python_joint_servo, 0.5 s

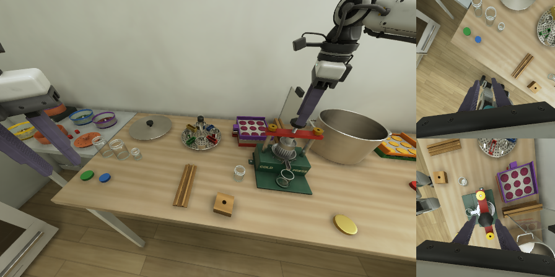R joints 121 39 -113 70 -67 96 146, 542 -305 256, 0 0 -100, 87 -49 0, 56. L joints 125 68 -92 119 -63 110 -90, 333 301 277, 0 0 -100, 57 -82 0, 36. Torso joints 405. Base. Head 0 41. Camera 154 0 502, 75 0 -66, 0 -100 0
right.servo_j([2.120, 0.689, -1.972, 1.225, -1.171, 1.680, 2.551])
right.gripper.move(0.056)
left.servo_j([2.183, 1.191, -1.603, 2.080, -1.095, 1.915, -1.565])
left.gripper.move(0.036)
torso.move(0.405)
base.move(0.000, 0.000, 0.000)
head.move(0.001, 0.722)

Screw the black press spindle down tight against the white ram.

right.servo_j([2.242, 0.862, -1.967, 1.556, -1.154, 1.710, 2.450])
left.servo_j([2.185, 1.190, -1.602, 2.076, -1.093, 1.918, -1.566])
torso.move(0.403)
